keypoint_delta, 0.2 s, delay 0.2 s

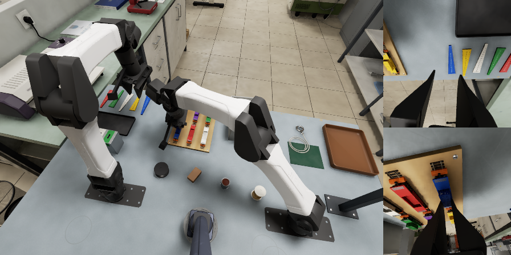R -54 597 442, 8 88 46, -98 -1 20, 14. L -221 489 521, 3 97 22, -90 -7 42, 40. Camera 636, 0 80 59, 100 0 0

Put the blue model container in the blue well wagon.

R500500500519500496481500504 L500500500500500500500500500
